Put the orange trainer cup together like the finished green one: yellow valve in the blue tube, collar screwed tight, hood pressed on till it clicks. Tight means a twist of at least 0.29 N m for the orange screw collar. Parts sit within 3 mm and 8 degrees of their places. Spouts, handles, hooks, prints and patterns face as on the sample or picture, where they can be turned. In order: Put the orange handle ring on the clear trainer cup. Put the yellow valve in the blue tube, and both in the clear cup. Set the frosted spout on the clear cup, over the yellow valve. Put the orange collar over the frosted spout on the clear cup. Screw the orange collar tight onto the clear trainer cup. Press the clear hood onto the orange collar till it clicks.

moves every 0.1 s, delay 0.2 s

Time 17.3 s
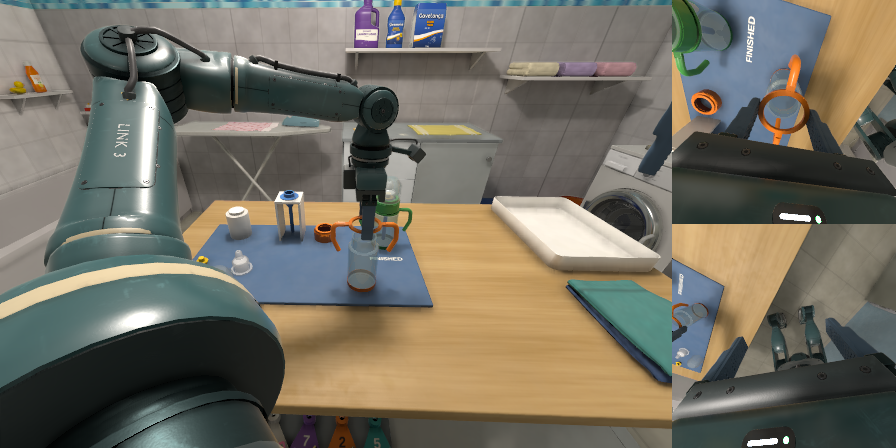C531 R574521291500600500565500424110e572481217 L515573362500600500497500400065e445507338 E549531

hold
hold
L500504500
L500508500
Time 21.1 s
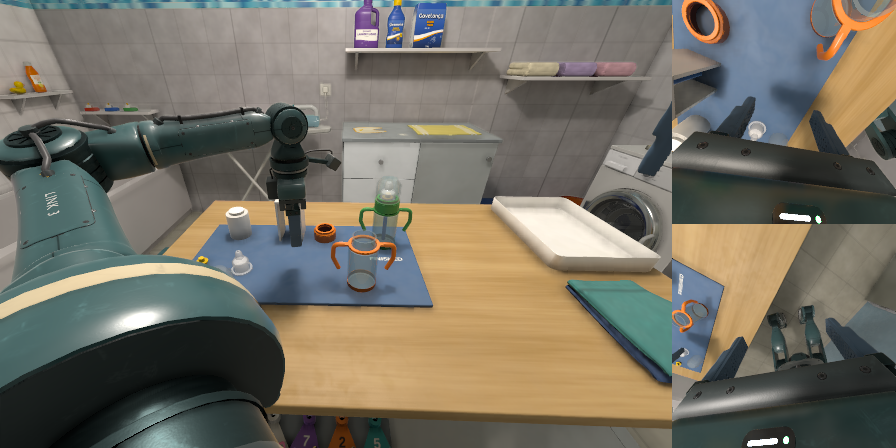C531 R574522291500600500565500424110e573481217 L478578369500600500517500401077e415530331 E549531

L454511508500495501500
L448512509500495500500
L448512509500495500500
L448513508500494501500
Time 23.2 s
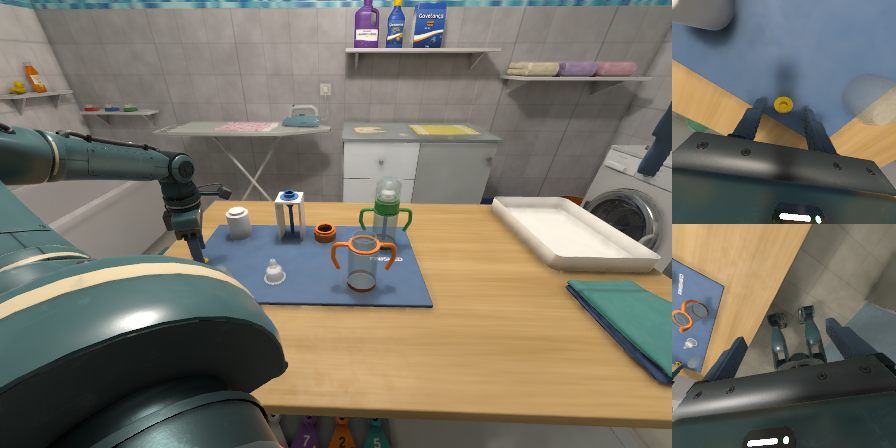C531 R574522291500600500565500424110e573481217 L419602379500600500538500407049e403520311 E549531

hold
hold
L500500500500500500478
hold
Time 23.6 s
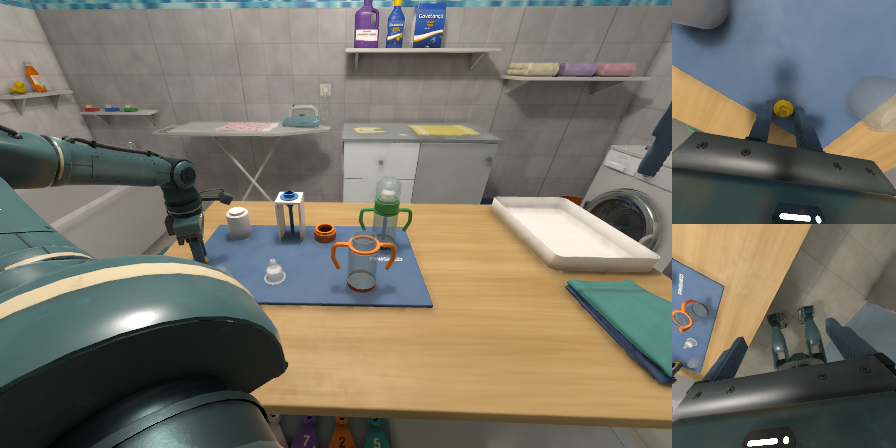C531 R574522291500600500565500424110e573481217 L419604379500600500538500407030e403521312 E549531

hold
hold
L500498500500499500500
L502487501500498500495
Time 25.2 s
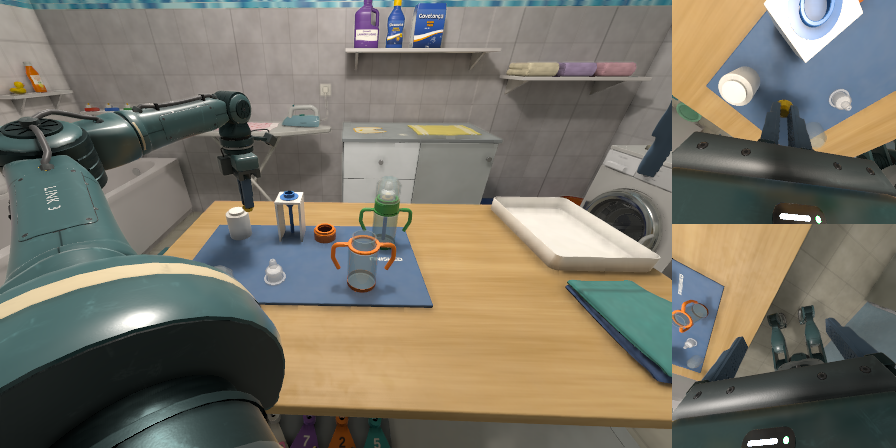C531 R574522291500600500565500424110e573481217 L449574398499600499558500419012e417528332 E549531

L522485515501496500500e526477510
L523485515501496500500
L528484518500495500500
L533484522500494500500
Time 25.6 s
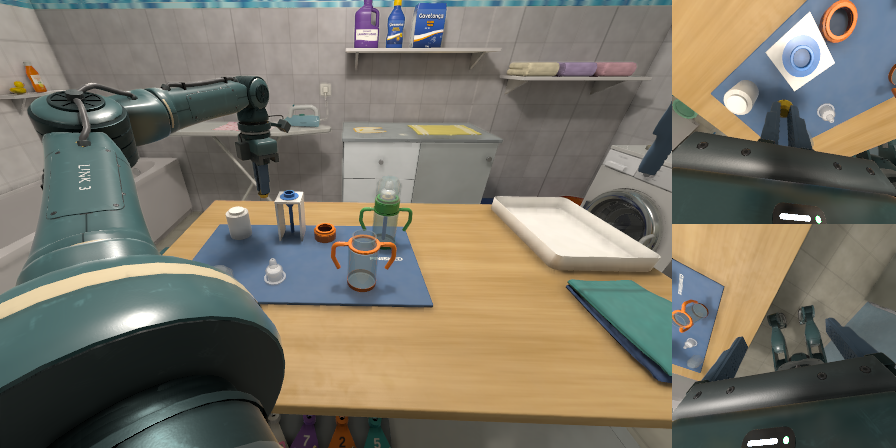C531 R574521291500600500565500424110e572481217 L458568403500600499562500422012e425521335 E549531

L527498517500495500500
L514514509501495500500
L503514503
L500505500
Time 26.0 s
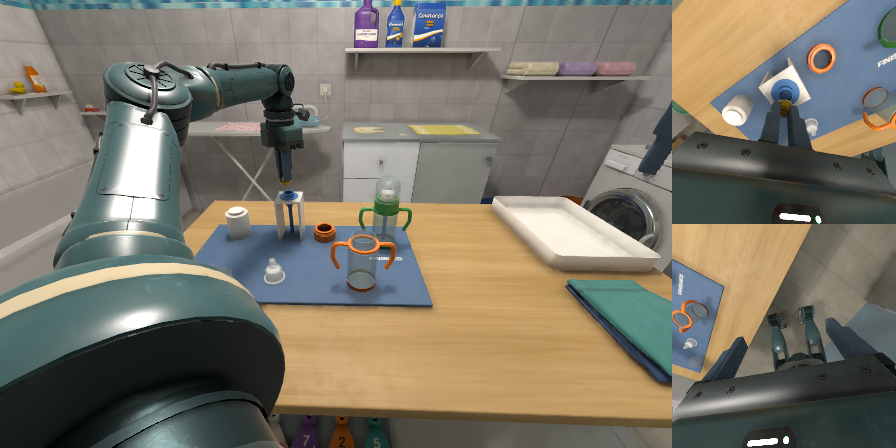C531 R574521291500600500565500424110e572481217 L470566411500600500569500428012e442515342 E549531

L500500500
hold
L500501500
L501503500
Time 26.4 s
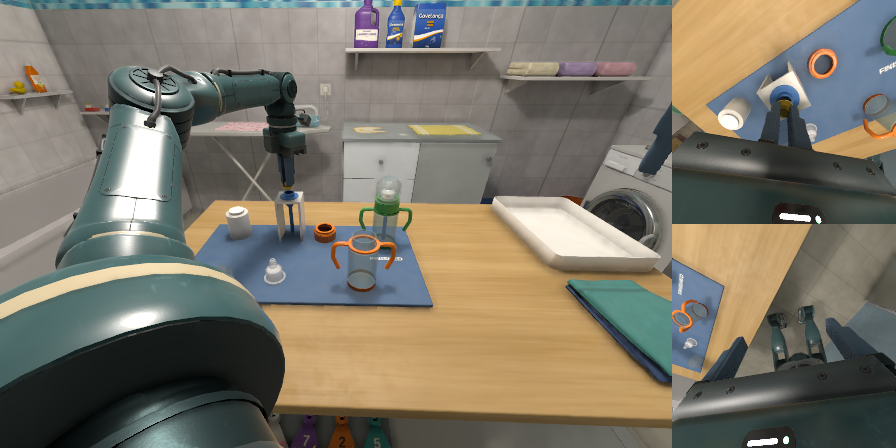C531 R574521291500600500565500424110e572481217 L470567411500600500570500428012e442515342 E549531

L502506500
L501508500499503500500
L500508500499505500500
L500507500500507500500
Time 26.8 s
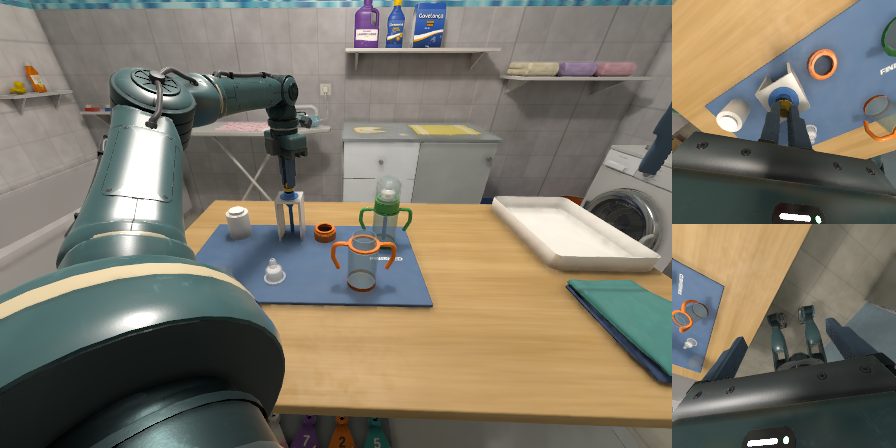C531 R574521291500600500565500424110e572481217 L471569411500600499568500427012e443516342 E549531

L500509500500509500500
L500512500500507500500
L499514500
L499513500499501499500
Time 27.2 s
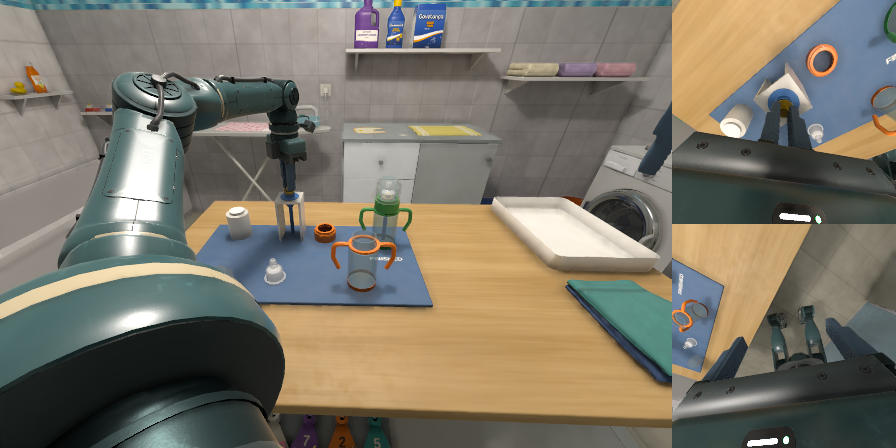C531 R574521291500600500565500424110e572481218 L471571412500600500561500421012e442517343 E549531

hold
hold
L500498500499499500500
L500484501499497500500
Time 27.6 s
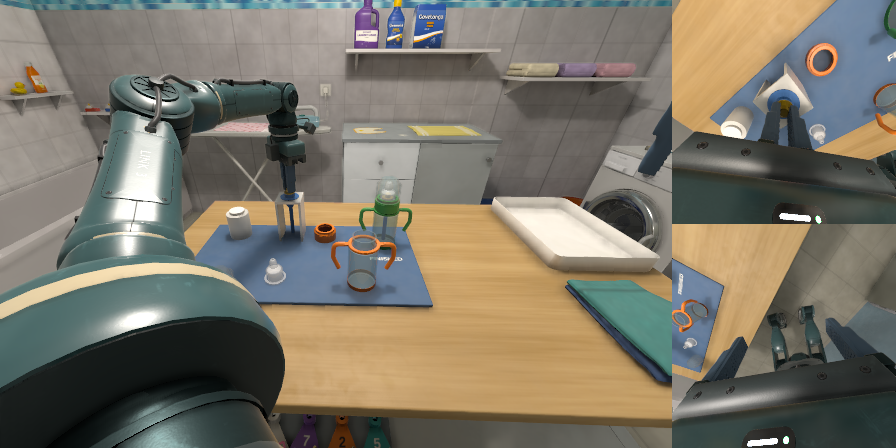C531 R574521291500600500565500424110e573481218 L471571412501600500559500420012e441518343 E549531

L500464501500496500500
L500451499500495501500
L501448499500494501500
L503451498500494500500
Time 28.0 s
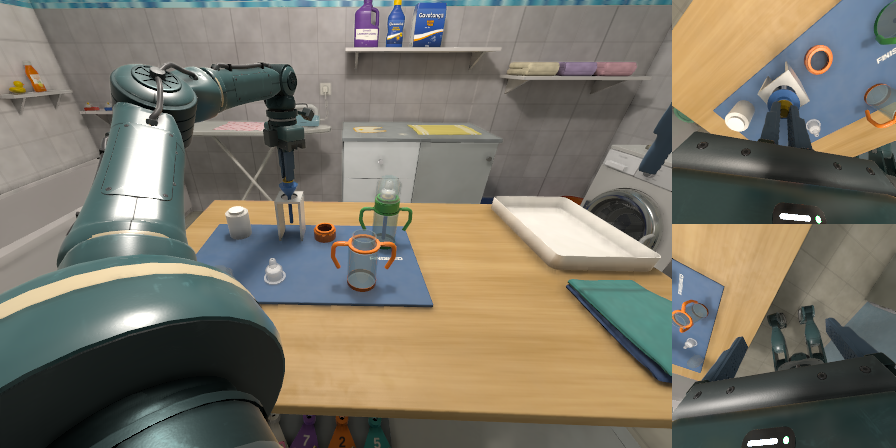C531 R574521291500600500565500424110e572481217 L471561411501600500563499422012e443515342 E549531

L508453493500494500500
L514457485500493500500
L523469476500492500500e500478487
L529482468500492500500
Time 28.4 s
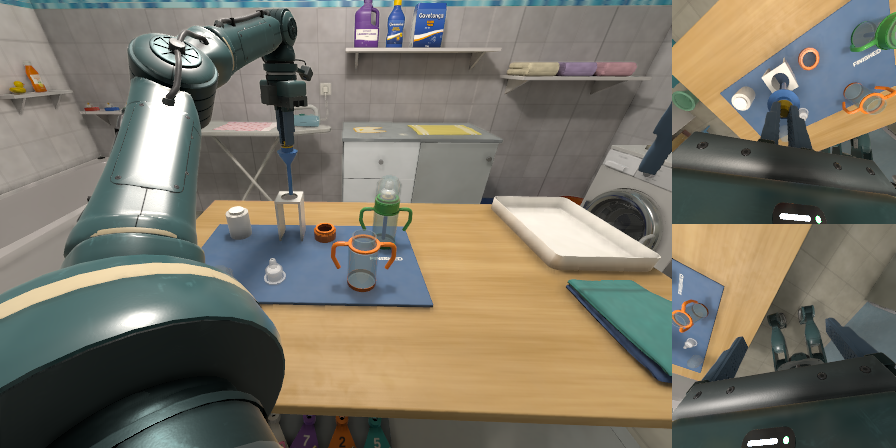C531 R574521291500600500565500424110e572481217 L473539409500600500570500429012e452508341 E549531

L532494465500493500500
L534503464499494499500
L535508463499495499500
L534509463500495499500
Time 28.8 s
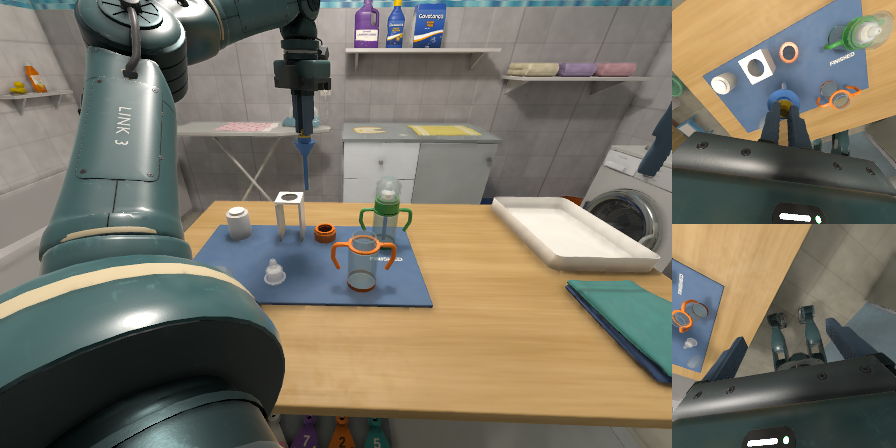C531 R574522291500600500565500424110e573481217 L486533395500600500578500437012e449499334 E549531

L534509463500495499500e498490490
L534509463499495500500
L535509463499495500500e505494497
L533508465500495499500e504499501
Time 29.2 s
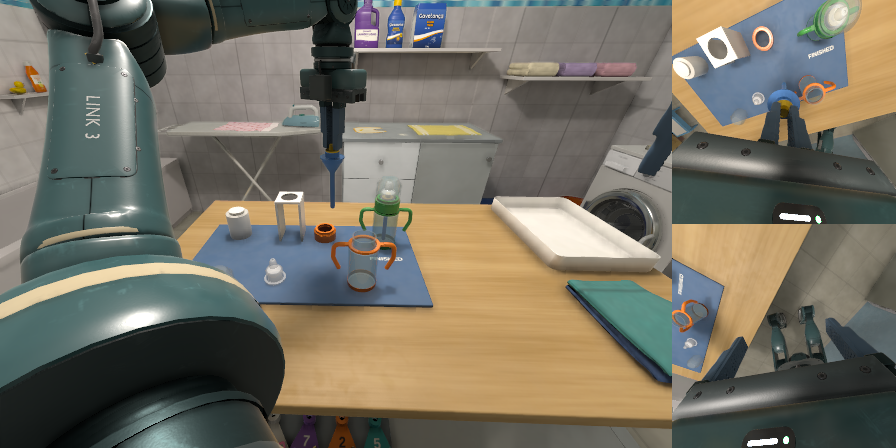C531 R574521291500600500565500424110e573481217 L501536378500600500583500444012e446495330 E549531

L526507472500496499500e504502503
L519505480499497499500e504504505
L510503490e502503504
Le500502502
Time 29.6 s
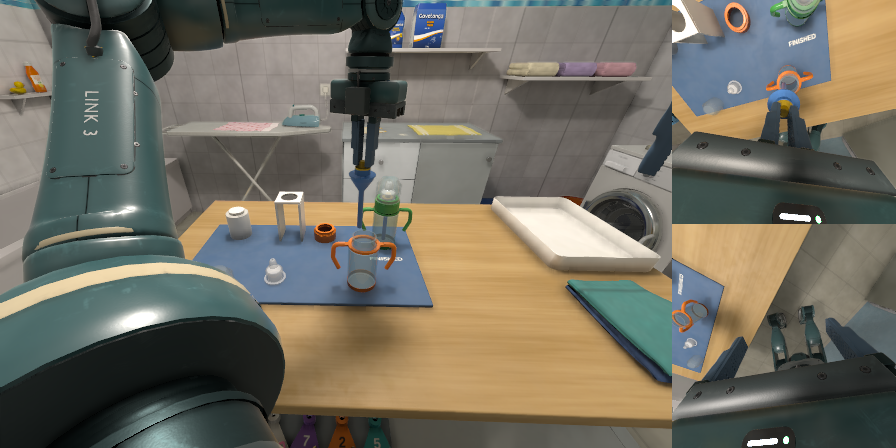C531 R574521291500600500565500424110e572481217 L514540363500600500587500450012e448494330 E549531

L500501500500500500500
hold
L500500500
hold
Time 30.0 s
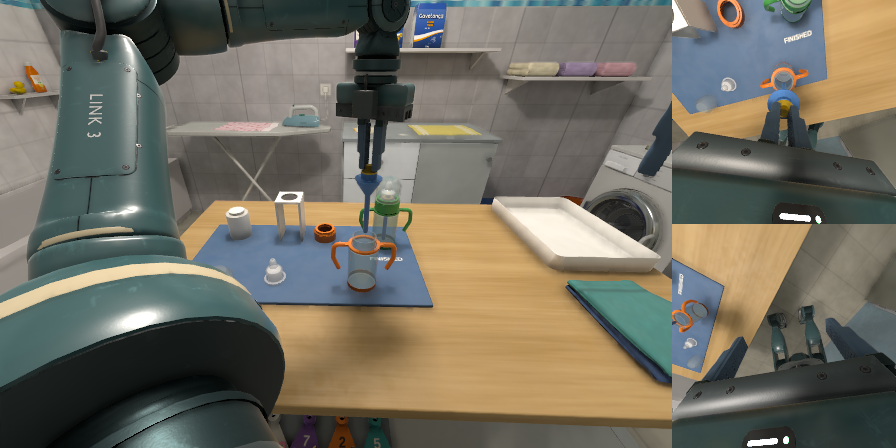C531 R574522291500600500565500424110e573481217 L515540362500600500587499451012e448495330 E549531

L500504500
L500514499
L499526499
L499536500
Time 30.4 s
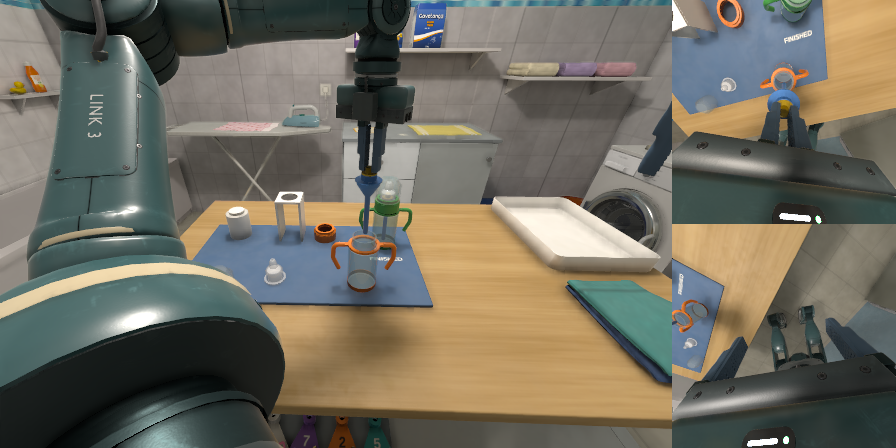C531 R574521291500600500565500424110e572481217 L515543362500600500587500450012e448495331 E549531

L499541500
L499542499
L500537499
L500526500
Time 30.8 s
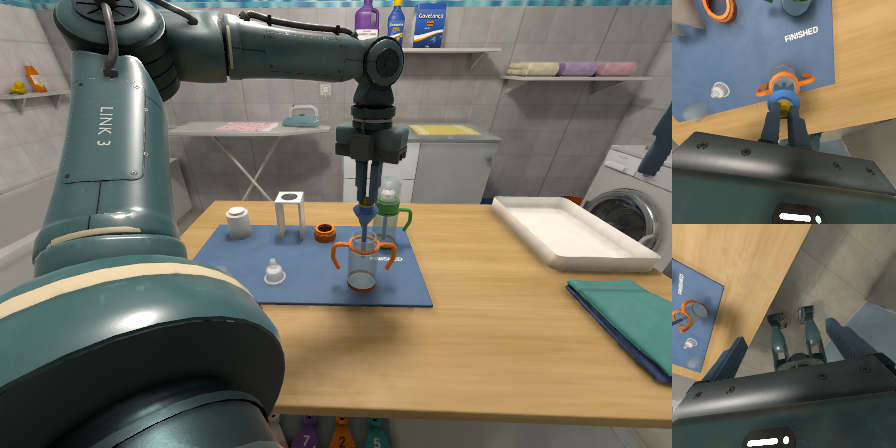C531 R574521291500600500565500424110e573481217 L515558362500600500587500451012e446499333 E549531

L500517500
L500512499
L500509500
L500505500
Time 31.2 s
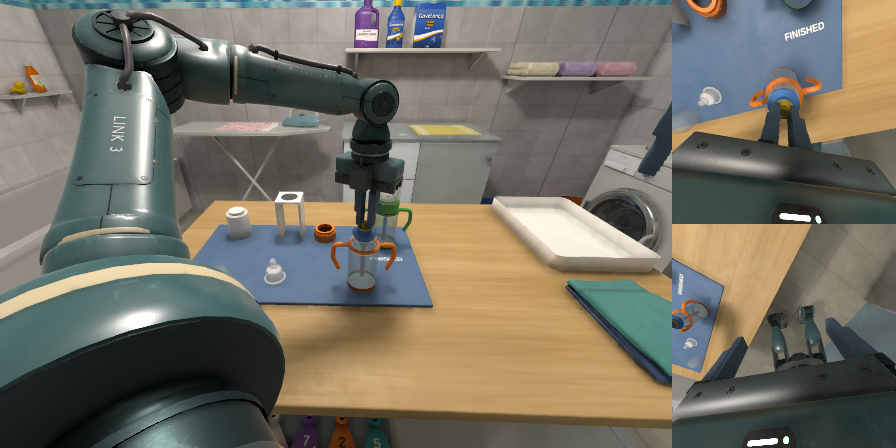C531 R574521291500600500565500424110e573481217 L515569362500600500587500451012e446503336 E549531

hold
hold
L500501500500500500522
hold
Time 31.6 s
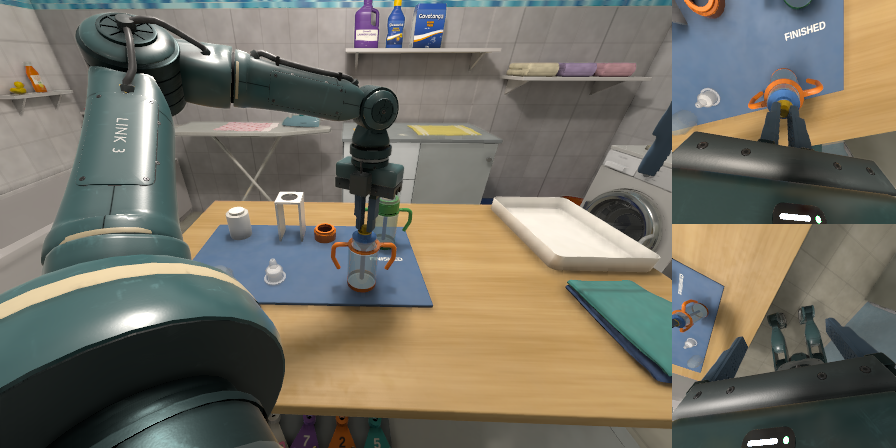C531 R574522291500600500565500424110e573481217 L515571362500600500587500451012e446504336 E549531

hold
hold
hold
hold
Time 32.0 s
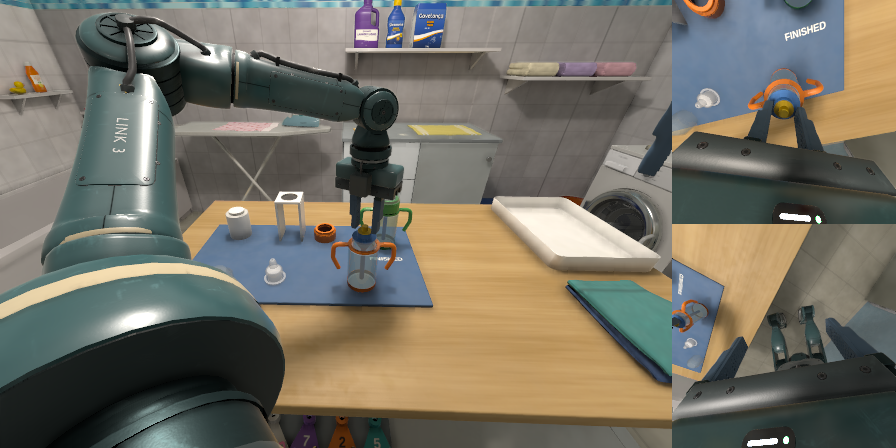C531 R574522291500600500565500424110e573481217 L515571362500600500587500451034e446504336 E549531

L500499500
L499490500500498500500
L497479500500496500500
L484480502500492500500
L469489503500489500500
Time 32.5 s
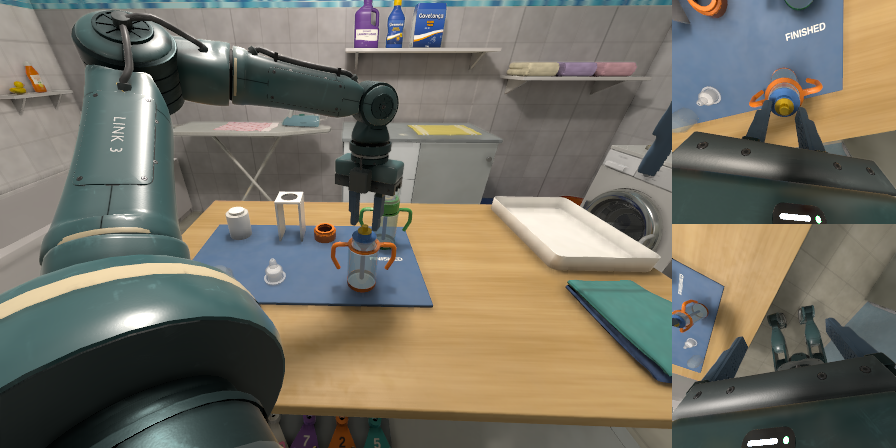C531 R574522291500600500565500424110e572481217 L515568362500600500588500453034e445503336 E549531

L461506503500489500500
L460520503500491500500
L460526503500492500500
L460527503500492500500e465534494
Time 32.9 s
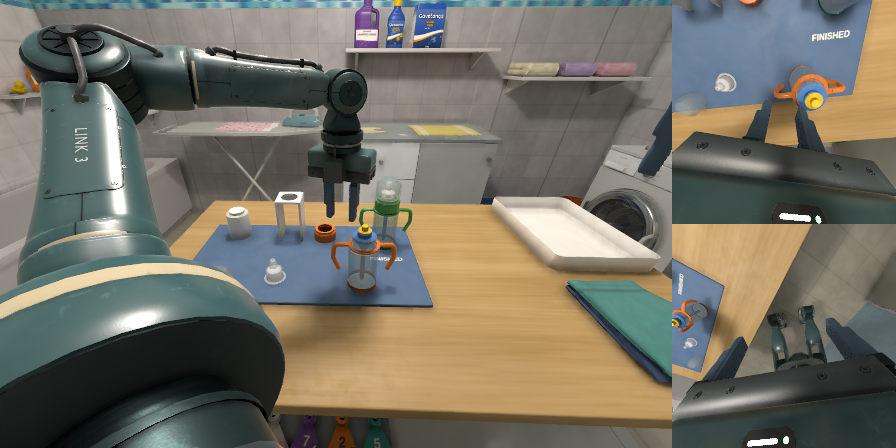C531 R574521291500600500565500424110e573481217 L501566363501600500594499466034e434506333 E549531

L461527503500492501500e469531491
L463526502500493501500e476515486
L463526502500493501500e481495479
L461526503500493501500
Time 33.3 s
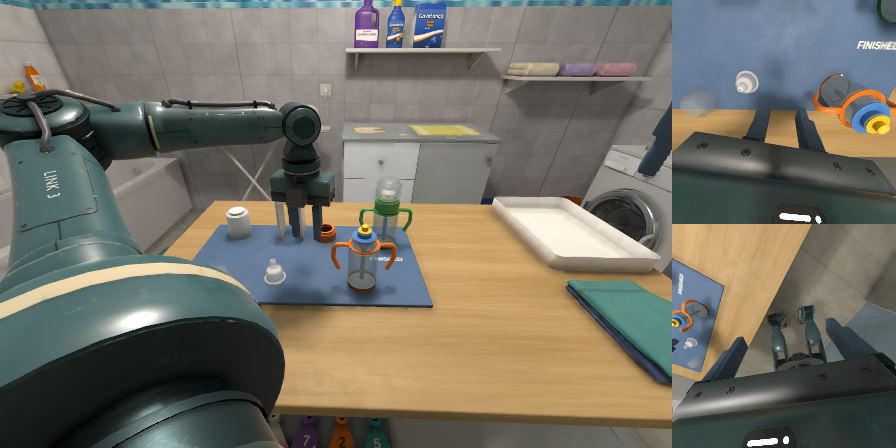C531 R574522291500600500565500424110e573481217 L484579365501600500598499478034e418521331 E549531

L465523502500494501500
L473517502500495501500
L484510501500496500500
L494504501
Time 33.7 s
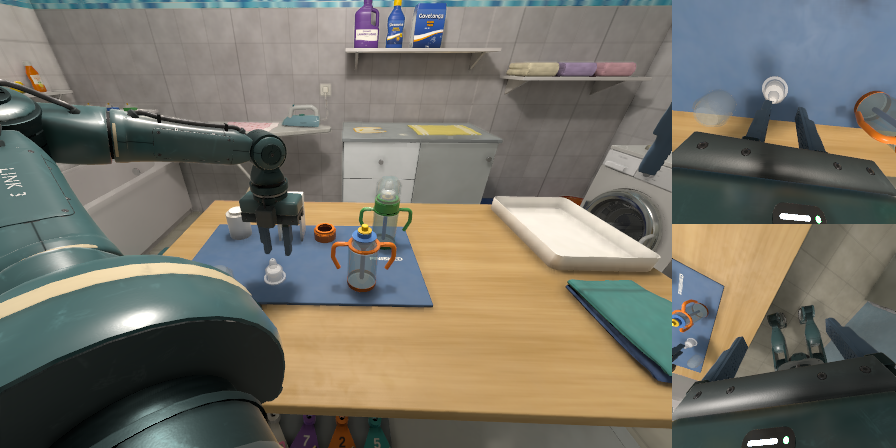C531 R574521291500600500565500424110e573481217 L467590366500600500599500489034e411517320 E549531

hold
hold
hold
hold
L500507500
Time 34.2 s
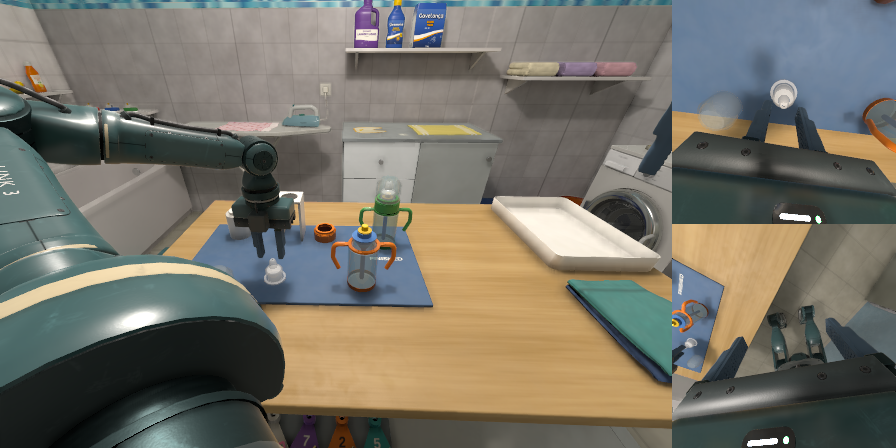C531 R574521291500600500565500424110e572481217 L465591367501600500600499490034e410516320 E549531

L500515501
L500517501
L499514500
L500508500
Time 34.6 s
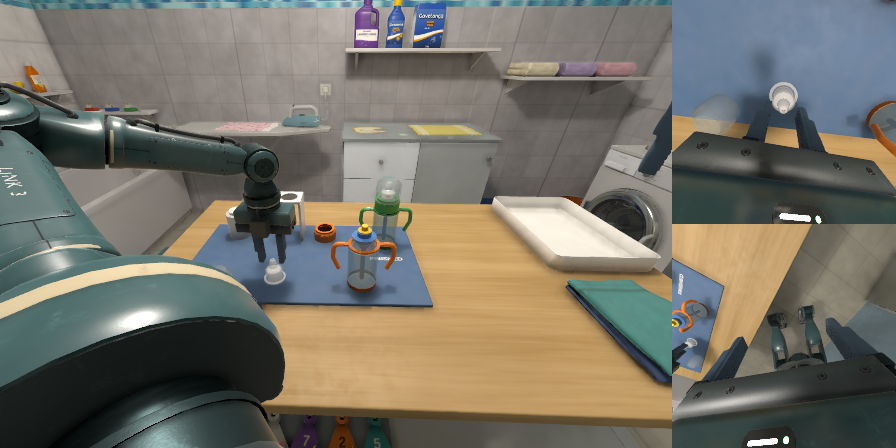C531 R574521291500600500565500424110e572481217 L466595367501600500600499490034e411517321 E549531

hold
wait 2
L500500500500500500479
hold
hold
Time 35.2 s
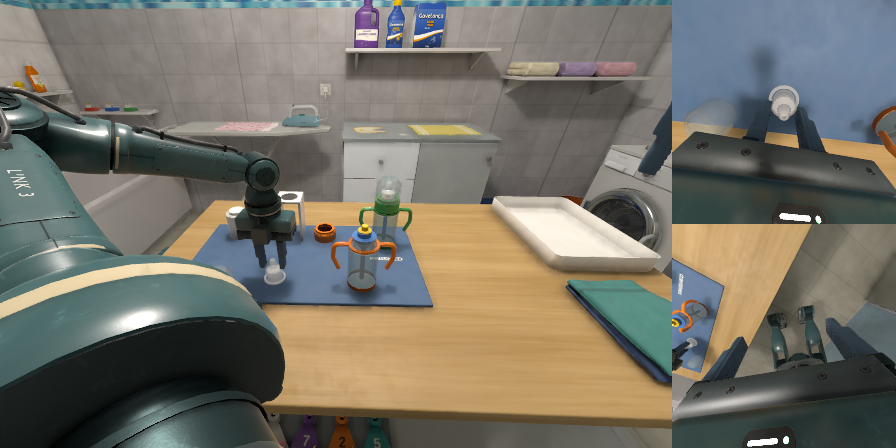C531 R574521291500600500565500424110e572481217 L465598367501600500600499490034e411518322 E549531

hold
hold
hold
L500493500500498500495
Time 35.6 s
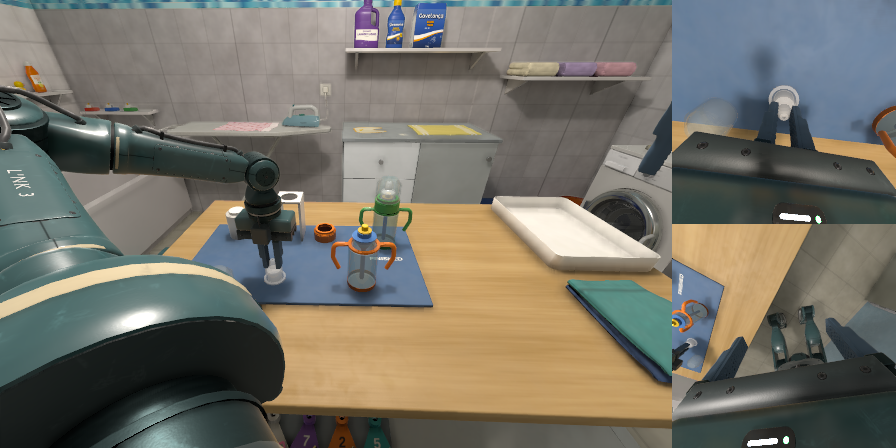C531 R574521291500600500565500424110e572481217 L465598367501600500600499490017e411518322 E549531

L501481500500495500500
L504468500500492500500
L508458500500488500500
L515455499500485500500
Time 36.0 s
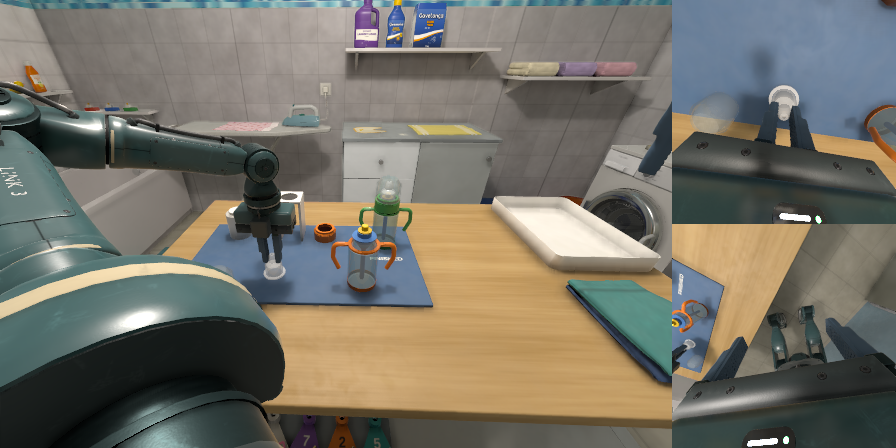C531 R574521291500600500565500424110e573481217 L466592367501600500600499496017e411517321 E549531

L523457498500484500500e510492507
L530463498499485500500e516492513
L537469497499485500500e522489516
L541474497500486500500e528482514
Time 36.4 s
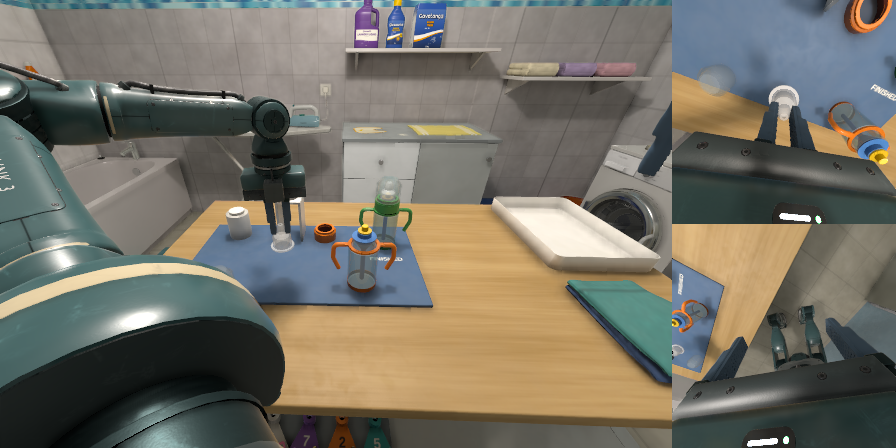C531 R574522291500600500565500424110e573481217 L474573366500600500598500518017e413514321 E549531

L544476497501486499500e534474510
L546478497501487499500
L547480497500487499500
L546482497500487499500
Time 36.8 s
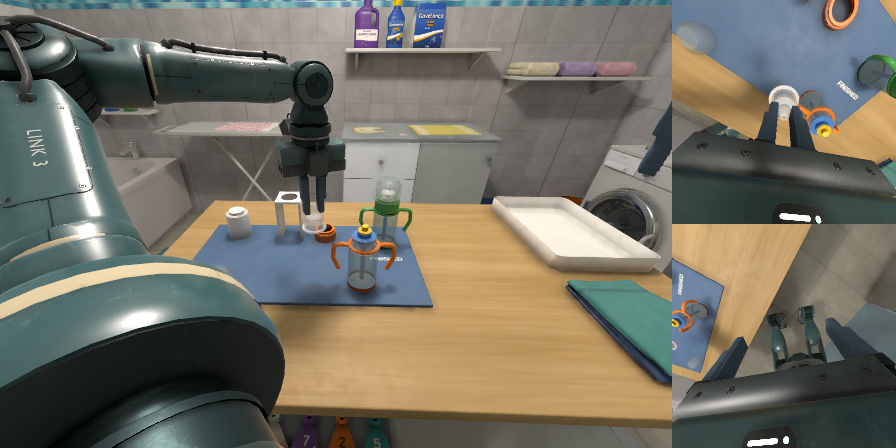C531 R574521291500600500565500424110e572481217 L492561364500600500592500539017e425505327 E549531

L544486497501487499500e538483504
L534496497501488499500e526497508
L519510499500490499500e510508511
L507513501500493499500e501510509
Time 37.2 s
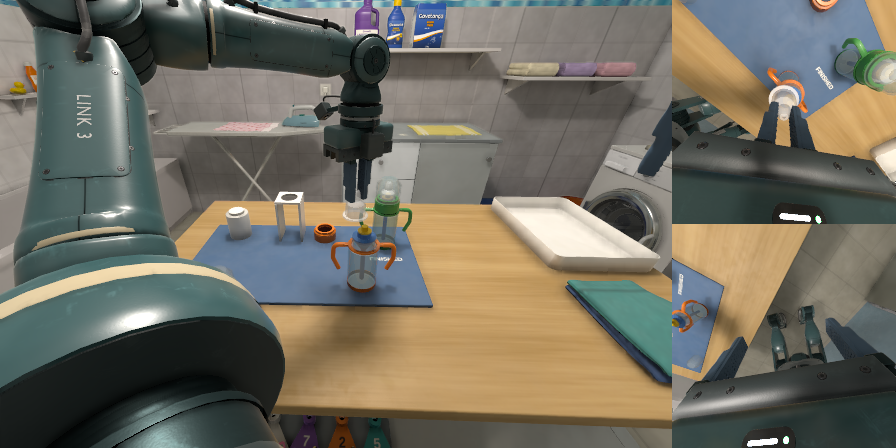C531 R574522291500600500565500424110e572481217 L512555363500600500582500557017e444495329 E549531

L501507500
hold
hold
hold
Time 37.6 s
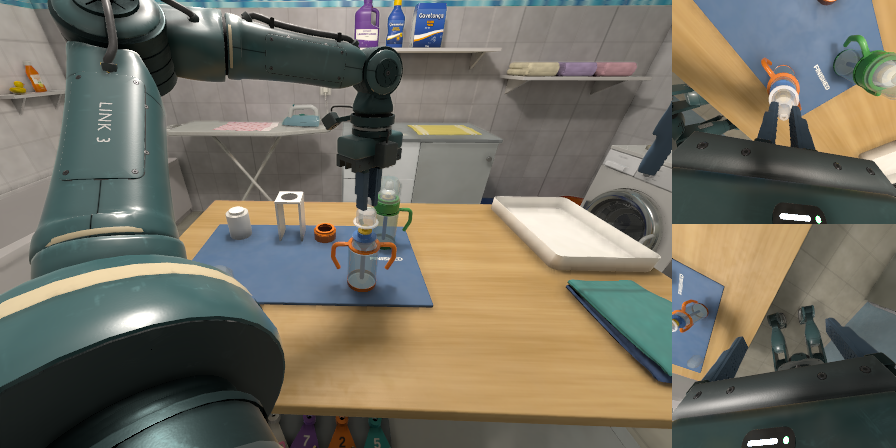C531 R574521291500600500565500424110e573481217 L515559362500600500577500563017e447498332 E549531

L500505500
L500509499
L500513499
L500514499
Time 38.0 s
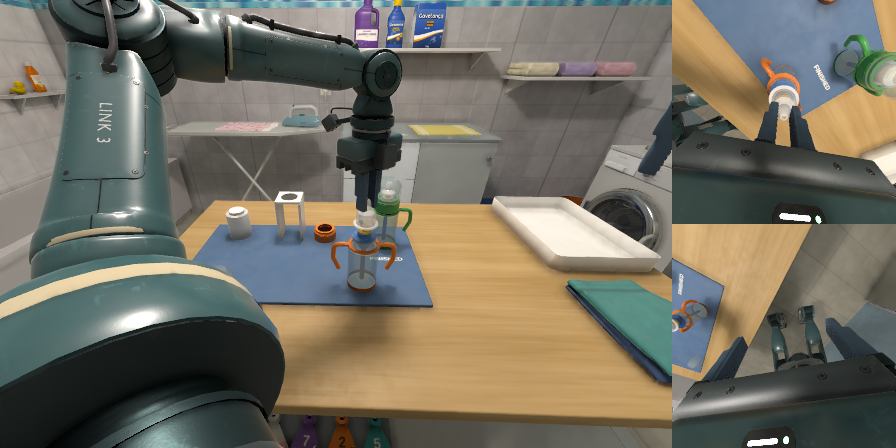C531 R574521291500600500565500424110e572481217 L515560362500600500577500563017e446498332 E549531

L499512500
L500508501
L500504500
hold
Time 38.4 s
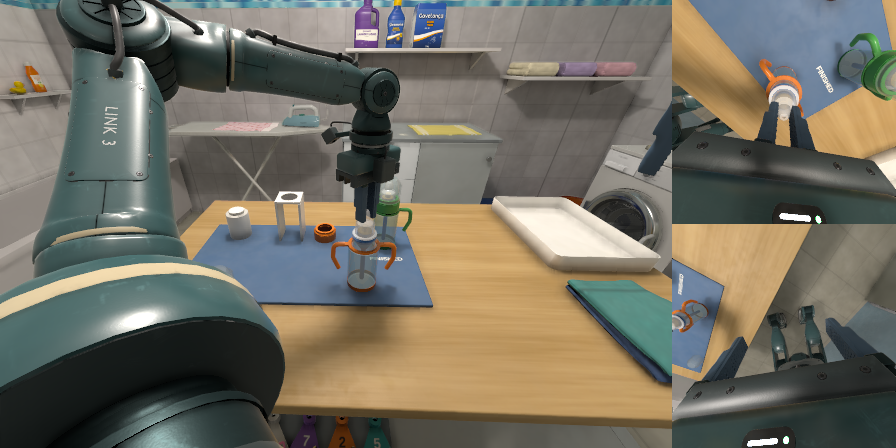C531 R574521291500600500565500424110e572481217 L515565362500600500577500563017e446499333 E549531

hold
hold
L500500500500500500540
L500499500500500500540
L500499500500500500540
